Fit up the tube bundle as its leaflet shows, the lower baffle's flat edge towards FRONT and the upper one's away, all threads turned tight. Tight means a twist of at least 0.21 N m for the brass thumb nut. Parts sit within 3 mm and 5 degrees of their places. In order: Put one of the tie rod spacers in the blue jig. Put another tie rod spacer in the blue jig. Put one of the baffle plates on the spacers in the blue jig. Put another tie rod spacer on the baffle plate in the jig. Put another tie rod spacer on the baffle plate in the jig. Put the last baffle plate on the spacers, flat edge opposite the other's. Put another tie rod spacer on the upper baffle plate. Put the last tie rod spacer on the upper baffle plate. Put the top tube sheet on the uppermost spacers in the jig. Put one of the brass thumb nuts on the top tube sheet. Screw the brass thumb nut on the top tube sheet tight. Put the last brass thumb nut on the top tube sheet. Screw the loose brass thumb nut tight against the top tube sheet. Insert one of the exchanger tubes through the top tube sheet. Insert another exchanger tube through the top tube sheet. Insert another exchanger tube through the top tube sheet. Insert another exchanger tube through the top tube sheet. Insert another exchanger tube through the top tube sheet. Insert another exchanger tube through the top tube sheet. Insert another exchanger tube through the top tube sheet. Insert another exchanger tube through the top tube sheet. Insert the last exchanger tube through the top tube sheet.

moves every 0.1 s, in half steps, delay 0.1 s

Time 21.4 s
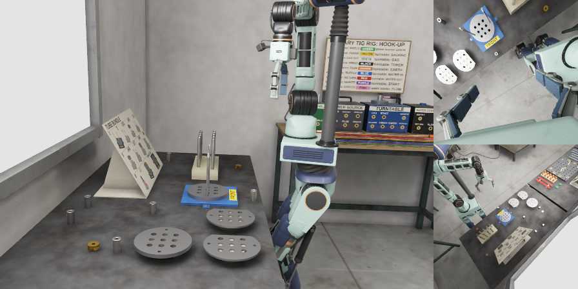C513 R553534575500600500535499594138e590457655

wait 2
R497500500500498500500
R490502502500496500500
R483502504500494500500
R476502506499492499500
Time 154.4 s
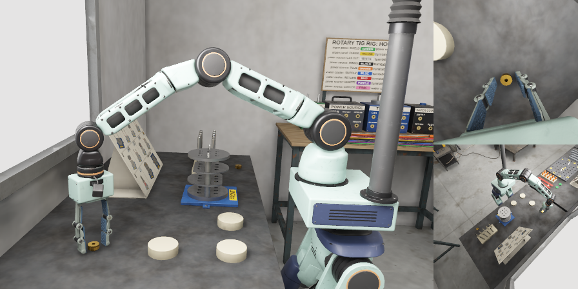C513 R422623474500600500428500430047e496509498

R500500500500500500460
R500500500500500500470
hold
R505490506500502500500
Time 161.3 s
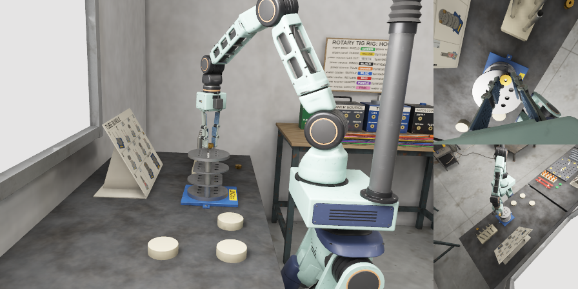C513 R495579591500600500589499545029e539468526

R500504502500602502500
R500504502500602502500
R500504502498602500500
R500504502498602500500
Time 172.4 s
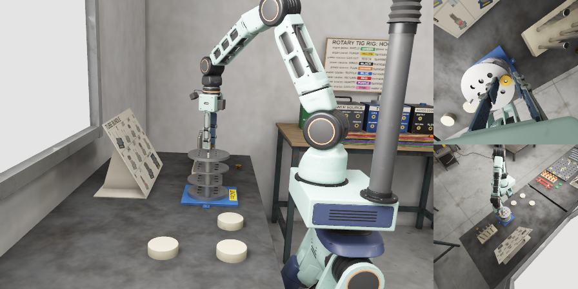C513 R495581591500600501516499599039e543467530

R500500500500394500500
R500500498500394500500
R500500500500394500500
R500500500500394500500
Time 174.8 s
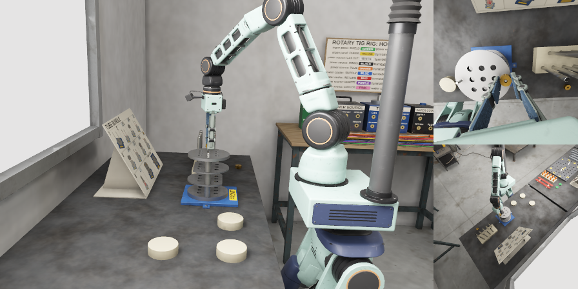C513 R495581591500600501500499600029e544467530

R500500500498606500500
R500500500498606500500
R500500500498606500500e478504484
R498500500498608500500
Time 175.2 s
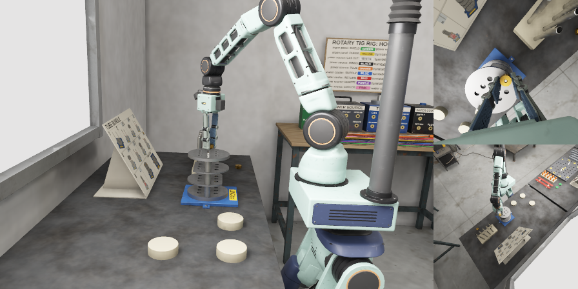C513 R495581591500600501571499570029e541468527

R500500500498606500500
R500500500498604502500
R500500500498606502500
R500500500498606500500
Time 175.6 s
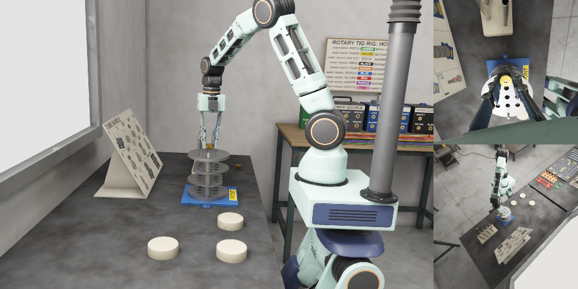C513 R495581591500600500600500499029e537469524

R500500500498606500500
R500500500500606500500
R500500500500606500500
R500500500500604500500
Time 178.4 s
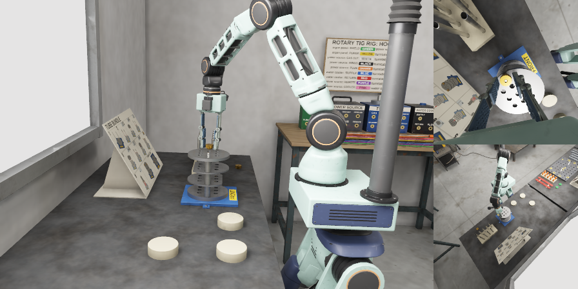C513 R495581591500600501599500484039e536469524

R500500500500394500500
R500500500500394500500
R500500500500394500500
R502500500502394500500
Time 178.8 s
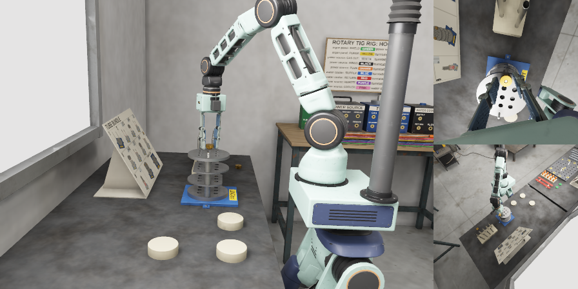C513 R495581591500600500581500559039e540468527

R500498500502394500500
R500500500500394500500
R500500500500394500500
R500500500500396500500
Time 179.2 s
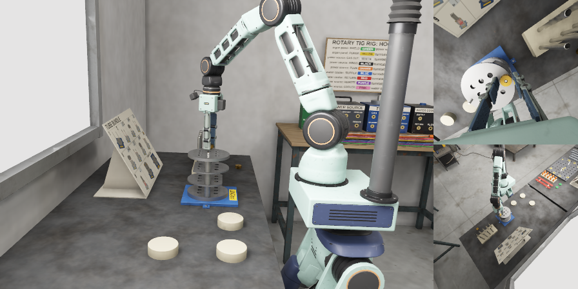C513 R495581591500600500514500599039e544467530

R500500500502396500500
R500500500502394500500
R500500500500394500500
R500500500500394500500
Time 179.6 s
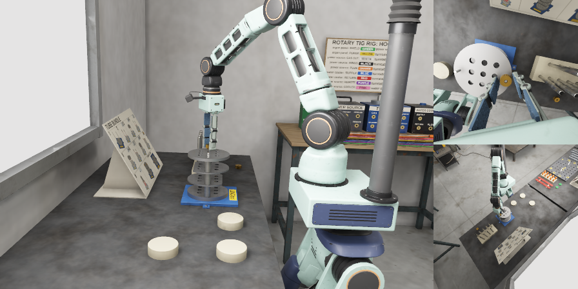C513 R495581591500600500439500580039e546467533

R500500500500394500500
R500500500502394500500
R500500502502394500500
R500500500500394500500
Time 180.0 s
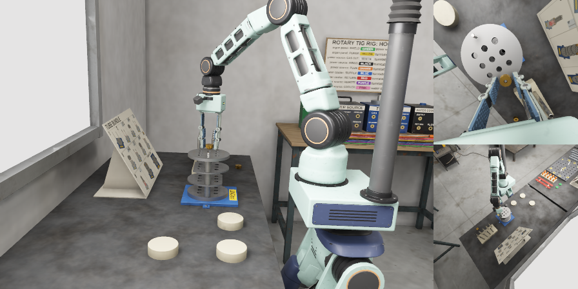C513 R495581591500600501401500513039e549467535

R500500500500402500500
R500500500500438500500
R502500500500478500500
R500500500
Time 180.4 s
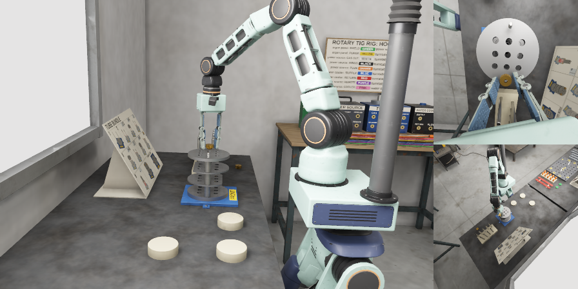C513 R495581591500600500406500466039e551467537

hold
R500500500500508500461
R500500500500544500500
R500500500500584500500
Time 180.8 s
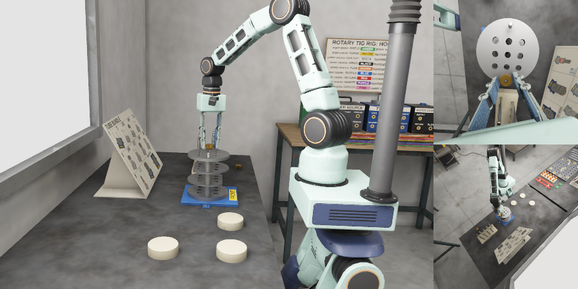C513 R495581591500600500402500479029e550467536

R500500500500602500500
R500500500500606500500
R500500500500606500500
R500500500498606500500
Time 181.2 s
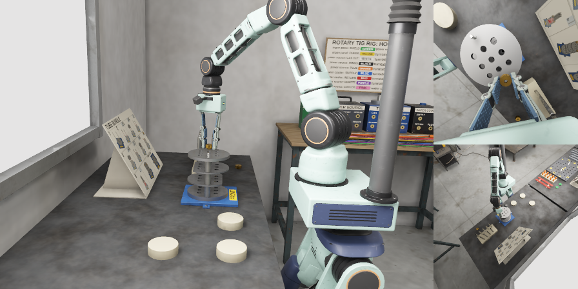C513 R495581591500600501415500553028e548467534

R500500500498606500500
R500500500500606500500
R500500500500606500500
R500500500498606500500
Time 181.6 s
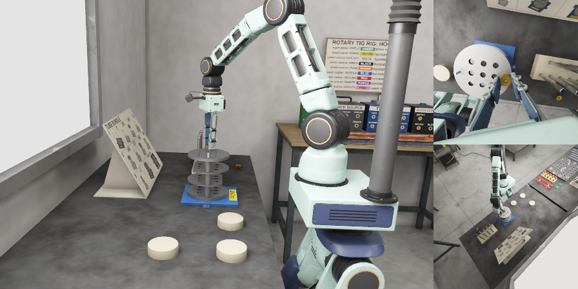C513 R495581591500600501478499598028e545467531

R500500500498606500500
R500500500498604500500e480504484
R500500500498606500500
R500500500498606500500
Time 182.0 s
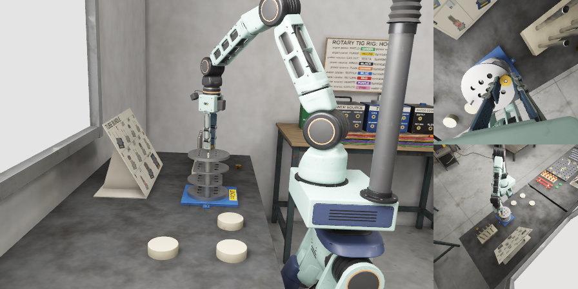C513 R495581591500600501555499584028e541468528

R500500500498606500500
R500500500498606500500
R500500500498606502500
R500500500498606502500
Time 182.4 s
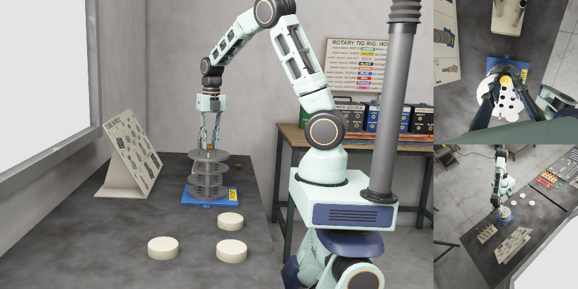C513 R495581591500600500598500520028e538469525

R500500500500606500500
R500500500500606500500
R500500500500606500500
R500500500498606500500
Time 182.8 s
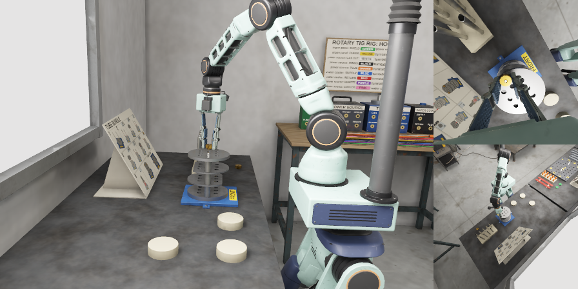C513 R495581591500600500583500444028e534470522

R500500500498606500500
R500500500498606500500
R498500500498604498500e467516478
R498502500498606498500
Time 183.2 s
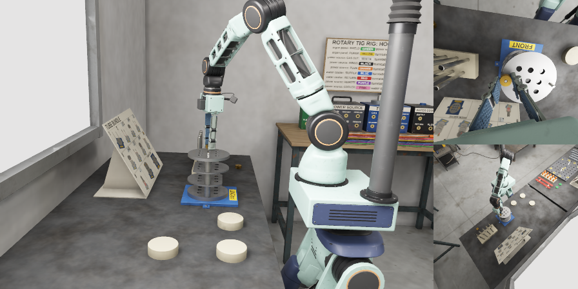C513 R495581591499600500519501402028e529472518

R498502500498606498500
R498502500498604500500
R498502500498604500500
R498502500498600500500
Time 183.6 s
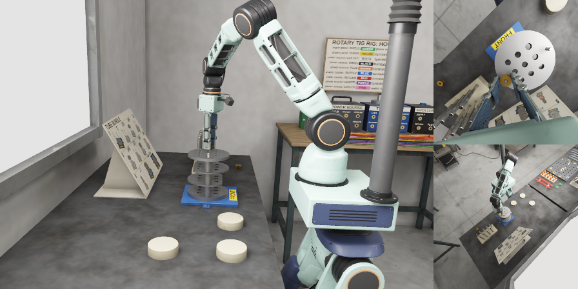C513 R495581591500600501443501418028e522476513

R498502500498562500500
R498502500498522500500
hold
hold
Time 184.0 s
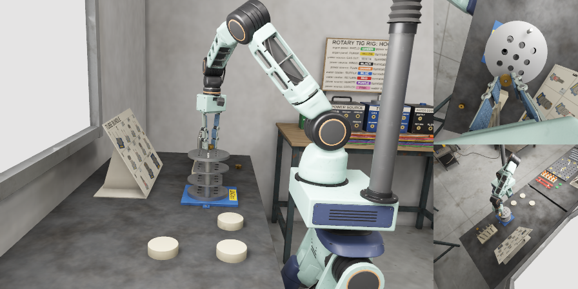C513 R495581591500600501422501437028e519478512

R498502500500454500510
R498502500500408500500
R500502500500388502500
R502498500500390502500
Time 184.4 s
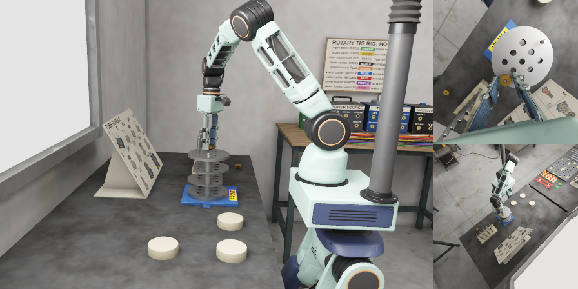C513 R495582591500600501465500406039e524475515

R502498500500390500500
R500500500502390500500
R500500500502390502500
R500498500500392502500
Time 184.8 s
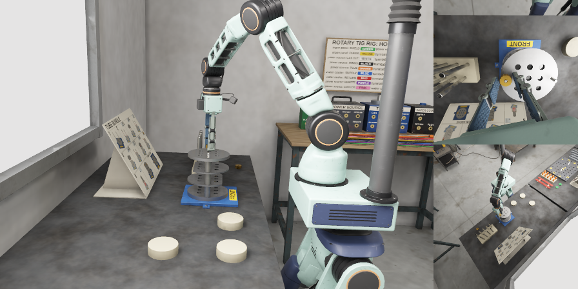C513 R495581591500600501545501411039e531471520

R500498500500392500500
R500500500502392500500
R500500500502392500500
R500500500502390500500
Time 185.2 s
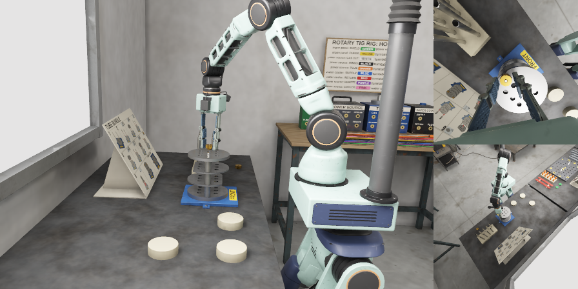C513 R495581591500600501596500470039e536469523

R500500500500390500500
R500500500500392500500
R500498500500392500500
R500500500500392500500
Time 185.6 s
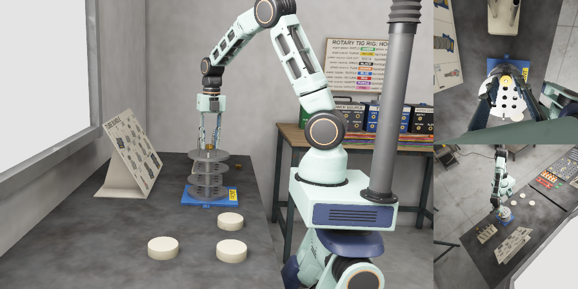C513 R495581591500600500587500549039e540468527

R500500500502392500500
R500500500502390500500
R500498500500390500500
R500500502500392500500
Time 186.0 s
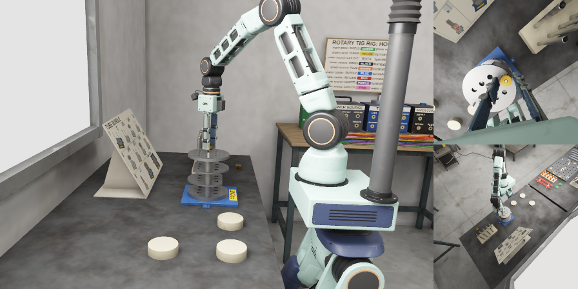C513 R495581591500600501524499597039e543468530

R500500500500392500500
R500500498500392500500
R500500500502390500500
R500500502502392500500
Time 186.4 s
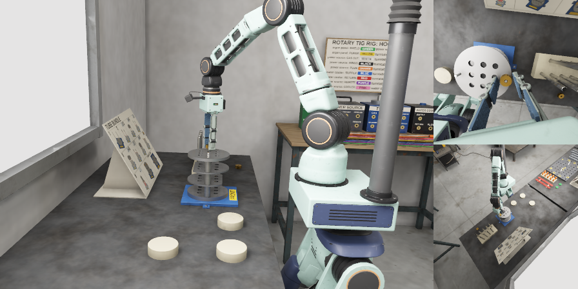C513 R495581591500600501446499584039e546467532

R500500500500392500500
R500500500500400500500
R500500500500438500500
R500500500500476500500
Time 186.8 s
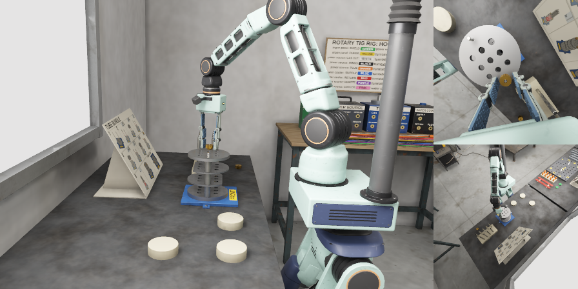C513 R495581591500600500405500532039e548467535

hold
hold
R500500500500546500461
R500500500500592500500
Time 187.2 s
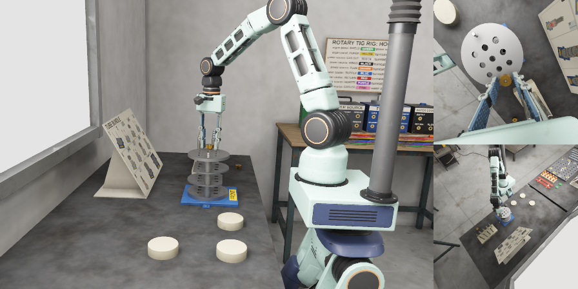C513 R495581591500600500409500542038e548467534

R500500498500610500500
R500500500500608500500
R500500500500610500500
R500500500498610502500
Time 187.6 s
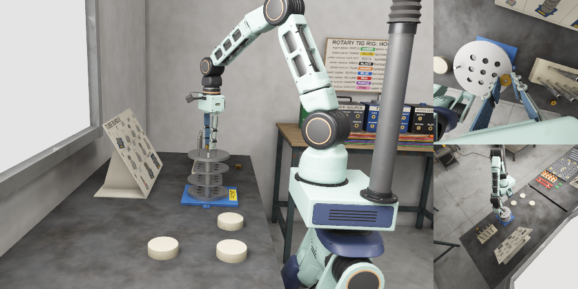C513 R495581591500600501468499595028e545467532

R498500500498608502500
R498500500498610500500
R498500500498610500500
R498500500498608500500e480504482
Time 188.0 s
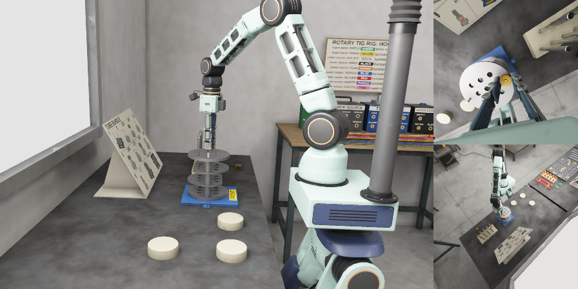C513 R495581591500600501547499588028e542468529

R498500500498610500500
R498500500498610500500
R498500500498608500500
R498500500498608502500
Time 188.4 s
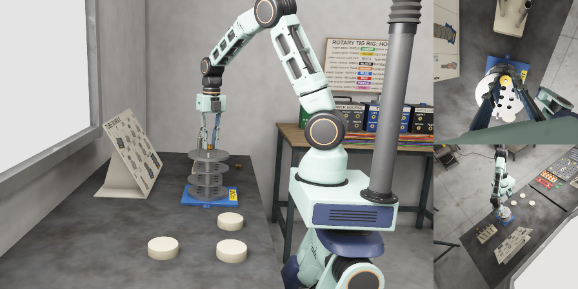C513 R495581591500600500597499525028e538469525

R500500500498608502500
R500500500498608500500
R500500500500608500500
R500500500500610500500
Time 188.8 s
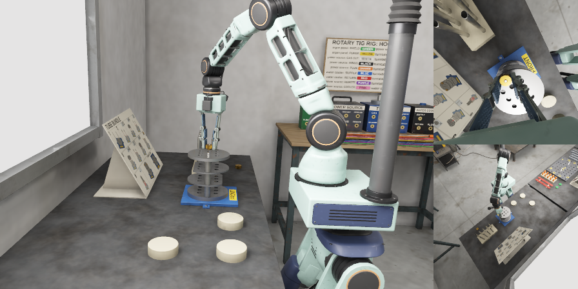C513 R495581591500600500585500447028e534470522

R500502500498608500500
R500502500498610500500
R500502500498610500500
R500502500498604500500e467518478
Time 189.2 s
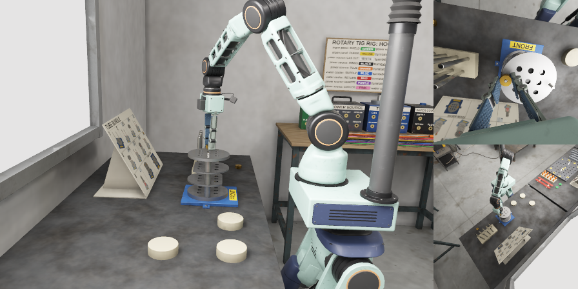C513 R495581591499600501520501402028e529472518

R500502500498580498500
R500500500500488500500
hold
hold
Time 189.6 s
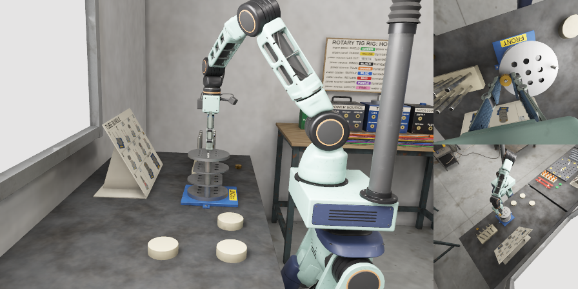C513 R495581591499600501506501400028e527473517

hold
hold
R500500500500512500500
R500500500500528500500
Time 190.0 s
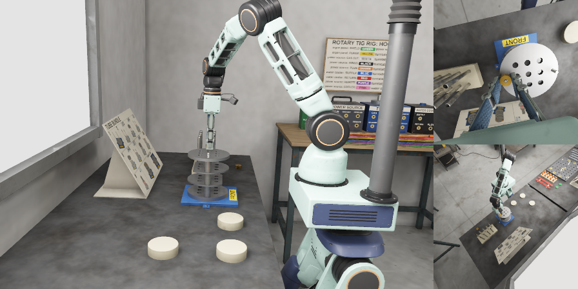C513 R495581591499600501504501400028e527473517

R500500500500536500500
R500500500500534500500
R500500500500522500500
R500500500500510500500
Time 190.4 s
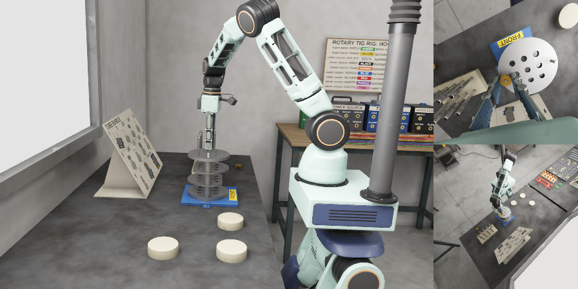C513 R495581591499600501484501401028e526474516

hold
hold
R500500500500504500524
hold
hold
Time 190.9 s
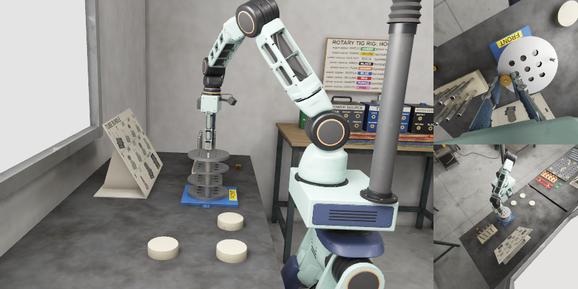C513 R495581591499600501482501402030e526474515

R500498500
hold
hold
R500492500
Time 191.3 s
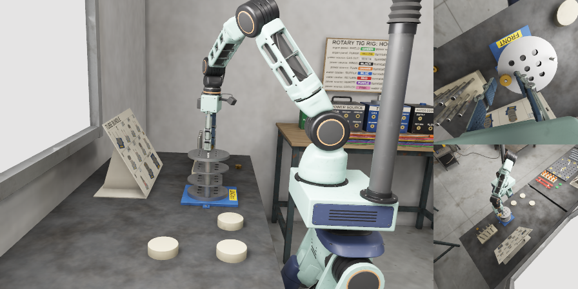C513 R495581591499600501481501402052e526474515

R500476500
R500464500
R500464500
R500476500498500500500
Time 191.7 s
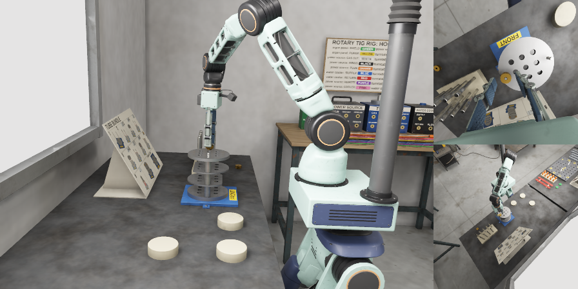C513 R495575591499600501481501402052e528472514

hold
hold
hold
R500500500
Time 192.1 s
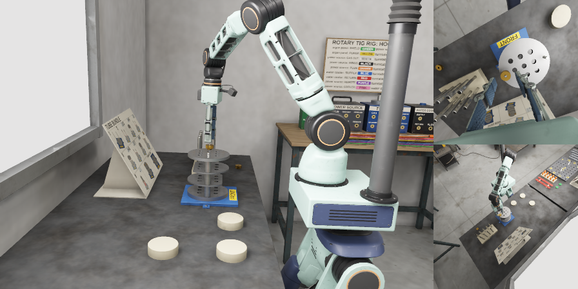C513 R495573591499600501481500402052e528472514

B499497500
B498494500
B497491500
B496488500
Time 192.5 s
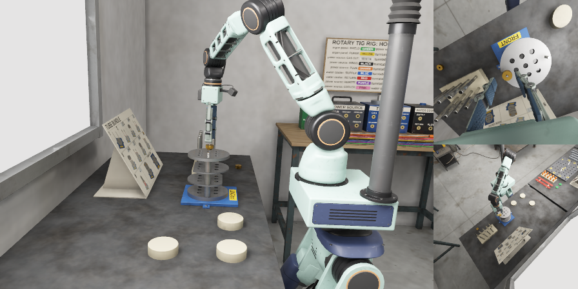C513 R496573593499600501481500402052e529472517

B495485500
B494482500
B493479500
B492476500
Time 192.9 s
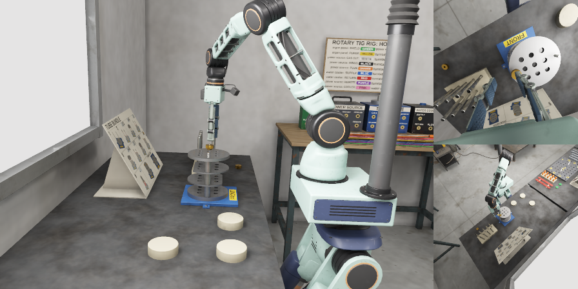C513 R499573601499600501481500402052e532472524

B491474500
B490472500
B490470500
B489468500
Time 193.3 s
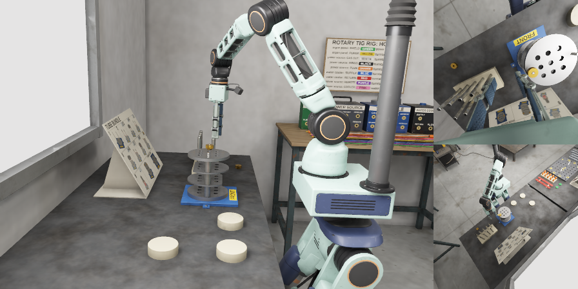C513 R503573613499600501481500402052e536472536

B488466500
B488465500
B488463500
B487462500
